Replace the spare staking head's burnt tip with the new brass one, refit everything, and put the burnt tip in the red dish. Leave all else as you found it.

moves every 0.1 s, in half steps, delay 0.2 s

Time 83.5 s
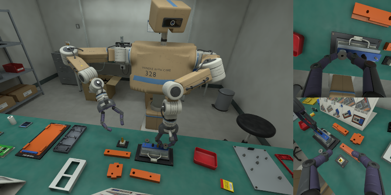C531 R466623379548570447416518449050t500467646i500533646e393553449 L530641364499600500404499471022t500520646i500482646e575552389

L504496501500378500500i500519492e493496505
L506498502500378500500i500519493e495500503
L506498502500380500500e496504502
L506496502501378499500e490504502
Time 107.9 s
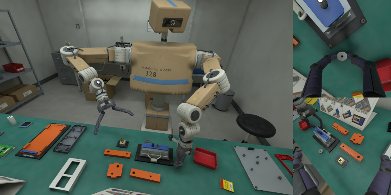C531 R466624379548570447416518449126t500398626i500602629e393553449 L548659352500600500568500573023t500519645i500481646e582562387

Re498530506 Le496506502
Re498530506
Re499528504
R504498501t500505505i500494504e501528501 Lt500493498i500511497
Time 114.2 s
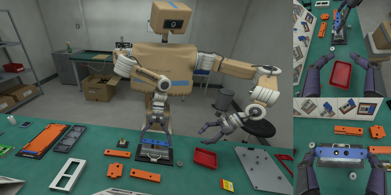C531 R517638367492582443401500513126t500423645i500571646e478552406 L572624364430571510513500599041t500529646i500472647e650560405

R493478505e500474503 L476498503
R483458507e493450505 L451500504
R454460513e470440503 L424500507
R425474519e446448500 L407502508
R405484523e425466497 L396504509
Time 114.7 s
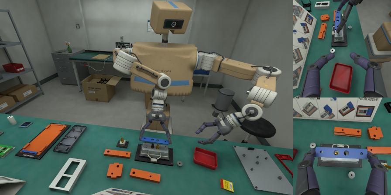C531 R514633367493582443401500513126t500423645i500571646e475543407 L566624364430571510513500599041t500529646i500472647e646561401

R394492523 L389504508
R392498525 L389502508
R394498526 L389504508
R395498528 L391508508
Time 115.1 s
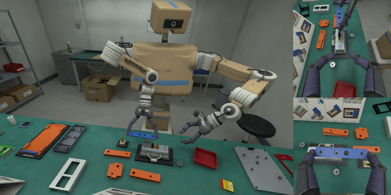C531 R494630372493582443401500513126t500423645i500571646e457538406 L543625365430571510514500599041t500529646i500472647e632564393

R397498526 L401516509499500499500e416512474
R395498525 L421528508e430514483
R395498525 L445540505
R398498525 L470540503
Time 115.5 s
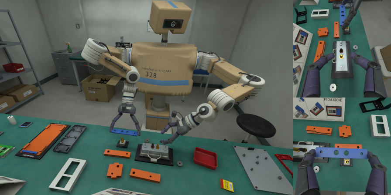C531 R471630377493582443401500513126t500423645i500571646e434537411 L521628366430571510514499599041t500529646i500472647e615567387

R398498525 L490530502
R401500524e368554607 L500518503
R400504526e377562629 L503508503
R408522523e411558619
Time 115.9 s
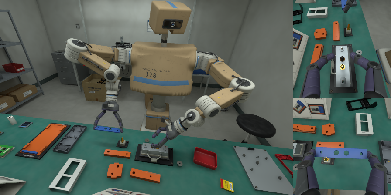C531 R449630381493582443401500513126t500423645i500571646e406544429 L515636366430571510514500599041t500529646i500472647e611572387

R425542519e441556600
R453558511e468552563
R475564507t500522506i500470504e483544531
R490554505e494536513
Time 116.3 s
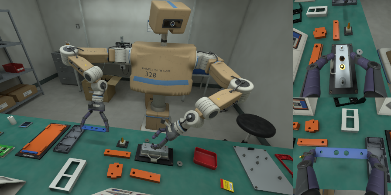C531 R431637385492582443401500514126t500423645i500571646e392555450 L515637367430571510514500599041t500529646i500472647e611571387

R500536503
R504516501
hold
hold
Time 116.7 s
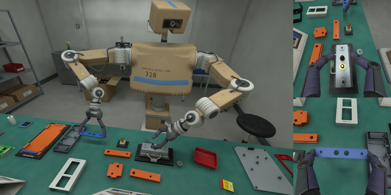C531 R428648386492582443401500514126t500424645i500571645e392561452 L515637366430571510514500599041t500529646i500472647e611572387

hold
L501498501
hold
hold
hold
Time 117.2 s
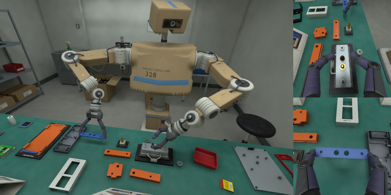C531 R428649386492582443401500513126t500424645i500571645e392561452 L515637366430571510514500599041t500529646i500472647e611572387

hold
R504496501
R507496501 L506496502
hold
L504498501
hold
L503498503
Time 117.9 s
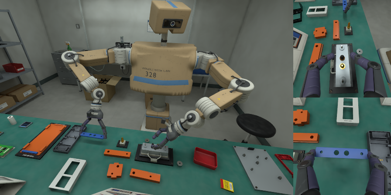C531 R429648386492582443401500513126t500424645i500571645e392561451 L515637366430571510514500599041t500529646i500472647e611572387

L503500503t500496500i500505500
L503512503
L501522501t500496500i500505500
L501526501t500496500i500505500
L501520501499498501500t500496500i500505500
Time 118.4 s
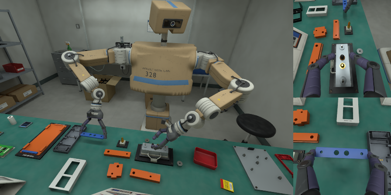C531 R429648386492582443401500513126t500424645i500571645e392561451 L515639367430571510514500599034t500525646i500476647e611573387

L502514504t500496500i500505500
L502506504t500496500i500505500
Lt500496500i500505500
L501498501t500496500i500505500
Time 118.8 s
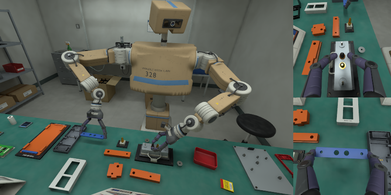C531 R429648386492582443401500513126t500424645i500571645e392561451 L515644366430571509513500599023t500520646i500481647e610576388

Lt500496501i500505500
Lt500496501i500505500
Lt500496500i500504500
Lt500498499i500503499
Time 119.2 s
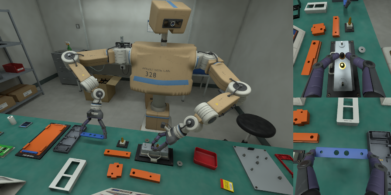C531 R429648386492582443401500513126t500424645i500571645e392561451 L515644366430571509513500599012t500515646i500487647e610576388

Lt500493497i500512495
L503496503t500487494i500520490
L503492503t500485493i500523488
L503484503
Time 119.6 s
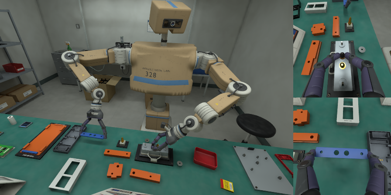C531 R429648386492582443401500513126t500424645i500571645e392561451 L515644366430571509513500599008t500513646i500489646e610576388

L503472503t500485493i500522489
L501462501t500490496i500515493
L501454501t500494498i500510496
L503450503
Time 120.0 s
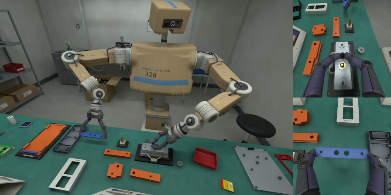C531 R429648386492582443401500513126t500424645i500571645e392561451 L515640366430571509513501599007t500512645i500490646e611573387

L501452501
L500462503
L503476503e498480496
L503484503
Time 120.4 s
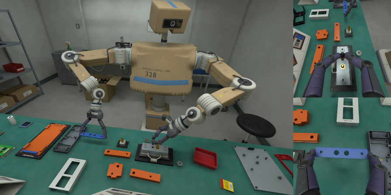C531 R429648386492582443401500513126t500424645i500571645e392561451 L515631366430571509513501599008t500513646i500489646e613569387

L503492503501502501500
hold
L501498501500500500500
hold
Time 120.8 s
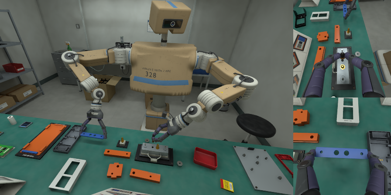C531 R429648386492582443401500513126t500424645i500571645e392561451 L515628366430570510513500599008t500513646i500489646e613567387

hold
L519494503487508497500
L537490501473516492500
L557488499458526487500
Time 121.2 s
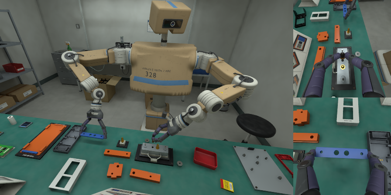C531 R429648386492582443401500513126t500424645i500571645e392561451 L515629366430571509514501599008t500513646i500489646e614566387

L569488500449536485500
L578488500445542481500t500492497i500511496
L586492499443544476500t500490496i500514494
L586496499444544472500t500492496i500511495
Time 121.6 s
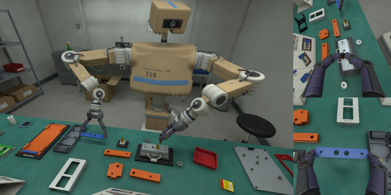C531 R429648386492582443401500513126t500424645i500571645e392561451 L528627366438579499536530588008t500513646i500489646e623558389

L589496499447546469500t500490496i500514494e535460518
L589498499451548468500t500489495i500516492e534460519
L589500499453548466500t500491496i500514494
L586502499455548463500t500489496i500516493
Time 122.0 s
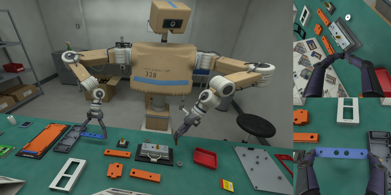C531 R429648386492582443401500513126t500424645i500571645e392561451 L547626365453586483570549553007t500513646i500489646e632550393

L586504499455550460500t500487495i500518492
L584506499458550457500t500486494i500520490
L581512499462550456500t500485492i500523488
L569520500463548454500t500485493
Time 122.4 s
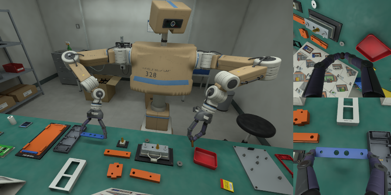C531 R429648386492582443401500513126t500424645i500571645e392561451 L566627364468589467593536507007t500512646i500489646e640547398

L558530501468544455500e499504499
L547548501481528470500
L535560499492510488500
L523552501
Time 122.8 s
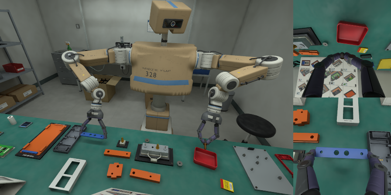C531 R429648386492582443401500513126t500424645i500571645e392561451 L580633363483587454595503470006t500512645i500489646e642549399

L511538502
L503520503
L500508503t500490496i500516493
Lt500494498i500511496
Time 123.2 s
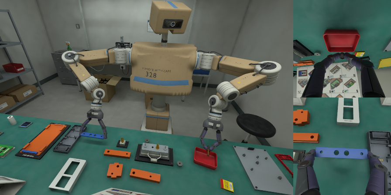C531 R429648386492582443401500513126t500424645i500571645e392561451 L585644363484587453595500468006t500512645i500489646e644556400

hold
hold
hold
hold
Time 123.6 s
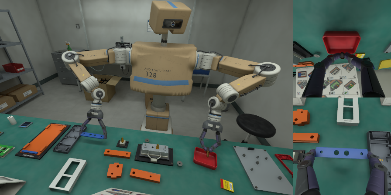C531 R429648386492582443401500513126t500424645i500571645e392561451 L584644363484587453595500468008t500513646i500489647e644556400

hold
hold
L499498501
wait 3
L499518504
L499540504
L499548504t500492497i500512495
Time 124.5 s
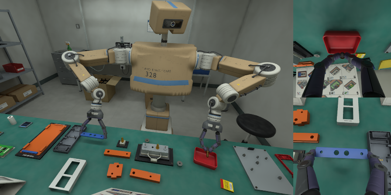C531 R429648386492582443401500513126t500424645i500571645e392561451 L584645363484587453595500468008t500513646i500489647e644558400

L499540504t500491496i500515493
L500528506t500489495i500517492
L502518504t500488494i500519490
L500508503t500489495i500516492
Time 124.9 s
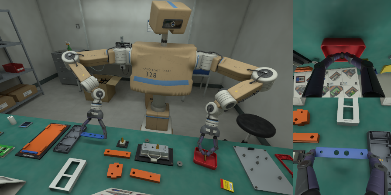C531 R429648386492582443401500513126t500424645i500571645e392561451 L584655363484587453595500468007t500513646i500489646e643564400

L500502503t500494498i500510496
hold
L501498501
Lt500493497
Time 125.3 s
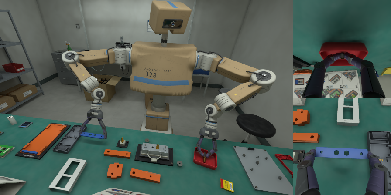C531 R429648386492582443401500513126t500424645i500571645e392561451 L584657364484587453595500468007t500513646i500489646e643565400

hold
hold
Lt500496499i500505498
L500496503t500501500i500501500
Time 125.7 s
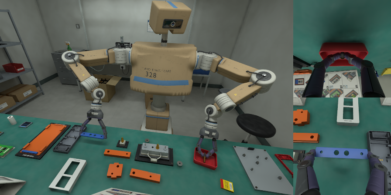C531 R429648386492582443401500513126t500424645i500571645e392561451 L584657363484587453595500468008t500513646i500489646e643565400

L500494503t500502500i500498500
L501490501t500504500i500496500
L501476501t500510500i500489500e498480496
Rt500523507 L501456501t500514500i500484500
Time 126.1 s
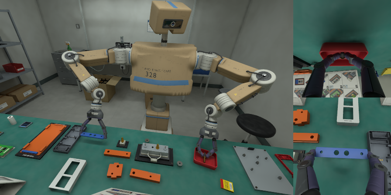C531 R429648386492582443401500513126t500424645i500571645e392561451 L584656364484587453595500468011t500515646i500488647e643565400

L500434503506492508500
L499418501512482519500
L487408502520470529500t500501500
L469402505529462537500e503442508
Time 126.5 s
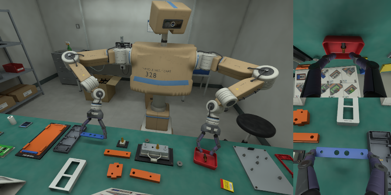C531 R429648386492582443401500513126t500425646i500572645e392561451 L584646364482587454596505472039t500529646i500473647e646557402

L437426511532460536500
L408456517532462534500
L393480518530464529500
L388490521530466529500
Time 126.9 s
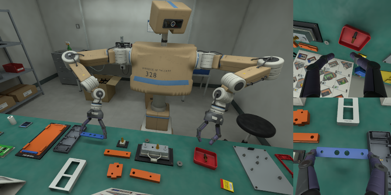C531 R429648386492582443401500514126t500425646i500572645e392561451 L574629365471589465595532502042t500529646i500471647e642548400

L388494521530468527500e427506459
L391496521531468525500e426510463
L391496521531468525500e426514469
Rt500521505i500467505 L392496522533468524500
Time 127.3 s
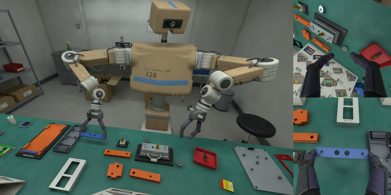C531 R429648386492582443401500513126t500425646i500572645e392561451 L549628369460589477582546534042t500529646i500471647e627549391

L394496521533468524500
L392498519534468522500
L392498519535468521500
L392496519537468519500e424534492
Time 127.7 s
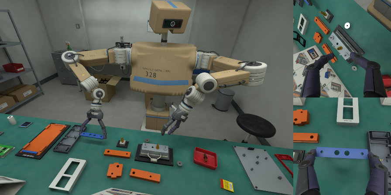C531 R429648386492582443401500514126t500425645i500572645e392561451 L525628374450586488563546563042t500529646i500471647e611554386

L392496519537470519500e425532497
L394498521537470519500e424536502
L392498519538470518500e421536508
L396504518541470515500
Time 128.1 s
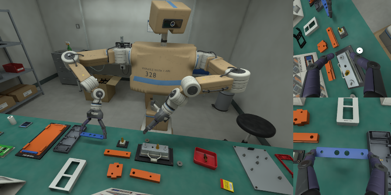C531 R429648386492582443401500514126t500425645i500572645e392561451 L501627378441581499540531586042t500529646i500471647e594561385

L408520517541472515500
L423540515536474513500
L447556509520484507500e447564530
L471566506
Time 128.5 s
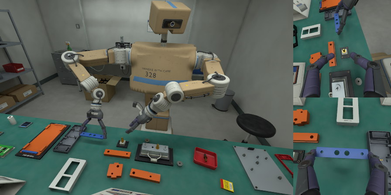C531 R429649386492582443401500513126t500425645i500572645e392561451 L479631382432573509519505598042t500529646i500471647e578571389

L489556504
L499538501
L503520500
L504508501
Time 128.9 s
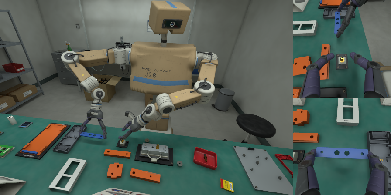C531 R429648386492582443401500513126t500425645i500572645e392561451 L472643383431571510514499599042t500529646i500471647e572580393

hold
hold
hold
hold
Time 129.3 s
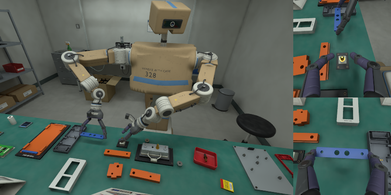C531 R429648386492582443401500513126t500425645i500572645e392561451 L472645383430571510514500599042t500529646i500471647e572580394

hold
hold
hold
L504496501
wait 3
Rt500520505i500466505 L504510504t500494500i500505500
L504524504500498503500
L503526503t500494500i500505500
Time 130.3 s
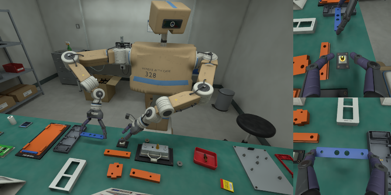C531 R429648386492582443401500513126t500425645i500572645e392561451 L472646382431571510514500599039t500527646i500472647e572581394

L504522501t500494500i500505500
L506514502t500494500i500505500
L503506503t500494500i500505500
Lt500494500i500505500
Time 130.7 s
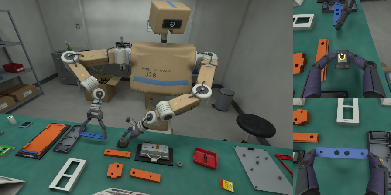C531 R429648386492582443401500513126t500425645i500572645e392561451 L473651383430570509513500599024t500519646i500479647e572585395

L503498503t500494500i500505500
Lt500495500i500505500
Li500505500
Li500505500
